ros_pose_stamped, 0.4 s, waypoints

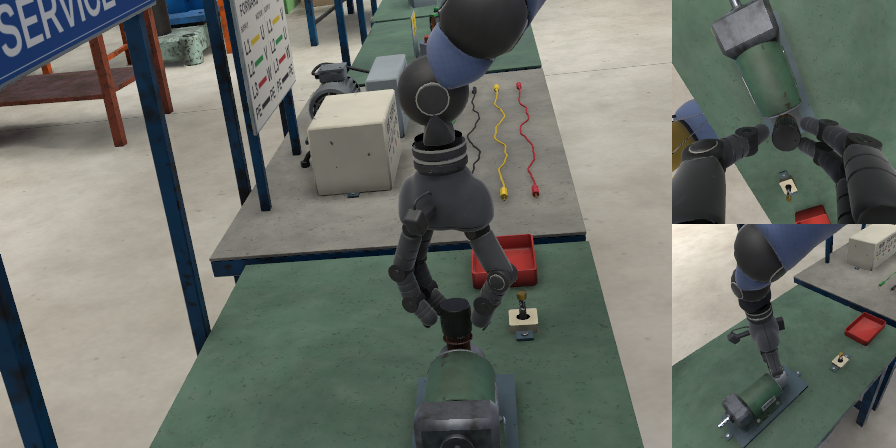R 805 44 150, 0 0 -100, 90 -44 0, 38, tips 0 -31 176, 15 30 178, -15 30 178. Base. Camera 732 1033 667, 19 -91 -37, -98 -14 -14
pose: {position: {x: 0.8052, y: 0.0445, z: 0.1497}, orientation: {x: -0.847, y: -0.531, z: 0.003, w: 0.000}}
gripper: {position: 0.0383}
thumb: {thumb_x: 0.0000, thumb_y: -0.0309, thumb_z: 0.1762}
index: {index_x: 0.0152, index_y: 0.0303, index_z: 0.1784}
middle: {middle_x: -0.0152, middle_y: 0.0296, middle_z: 0.1777}
base: {forward: 0.0000, left: 0.0000, turn_left: 0.000}

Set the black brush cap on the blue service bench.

pose: {position: {x: 0.8065, y: 0.0451, z: 0.1489}, orientation: {x: -0.992, y: -0.129, z: 0.003, w: -0.001}}
gripper: {position: 0.0415}
thumb: {thumb_x: 0.0000, thumb_y: -0.0324, thumb_z: 0.1764}
index: {index_x: 0.0152, index_y: 0.0317, index_z: 0.1784}
middle: {middle_x: -0.0152, middle_y: 0.0308, middle_z: 0.1785}
base: {forward: 0.0001, left: 0.0001, turn_left: 0.000}
